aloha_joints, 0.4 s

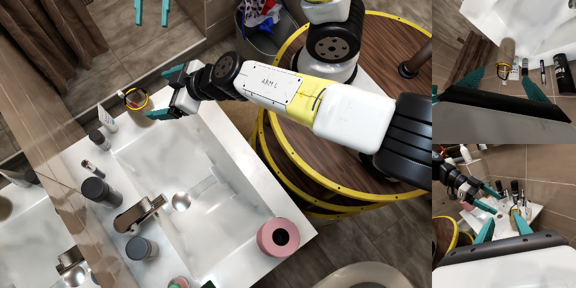R joints 50 23 -22 107 55 93 34, 412 -437 252, 58 70 -43, 77 -64 0, 51. L joints -9 35 46 120 -107 23 87, 494 -288 193, 43 -55 -72, 79 61 0, 99. Camera 601 91 974, -18 -25 -95, -81 58 0
[-0.163, 0.618, 0.809, 2.100, -1.869, 0.409, 1.517, 0.90, 0.879, 0.399, -0.386, 1.868, 0.962, 1.622, 0.591, 0.46]

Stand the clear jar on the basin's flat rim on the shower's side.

done
